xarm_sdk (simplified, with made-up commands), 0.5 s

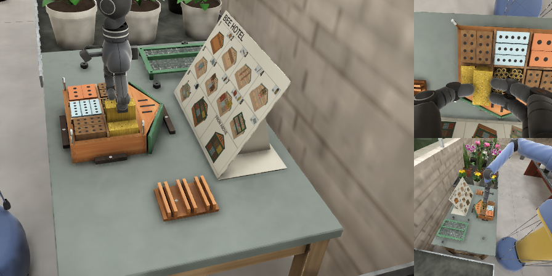R 566 -452 117, -1 -2 -100, 16 99 -2, 28, tips 0 -28 160, 15 23 160, -15 23 160. Base. Camera 281 -1409 754, 40 69 -60, 89 -45 7
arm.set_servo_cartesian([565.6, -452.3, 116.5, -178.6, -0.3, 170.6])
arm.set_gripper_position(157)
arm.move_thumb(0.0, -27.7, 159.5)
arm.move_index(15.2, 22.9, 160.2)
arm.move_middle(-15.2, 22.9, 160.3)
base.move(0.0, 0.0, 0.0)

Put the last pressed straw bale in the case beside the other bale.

arm.set_servo_cartesian([566.2, -452.3, 102.5, -178.6, -0.3, 170.6])
arm.set_gripper_position(76)
arm.move_thumb(0.0, -10.8, 150.5)
arm.move_index(15.2, 9.8, 154.2)
arm.move_middle(-15.2, 9.9, 154.3)
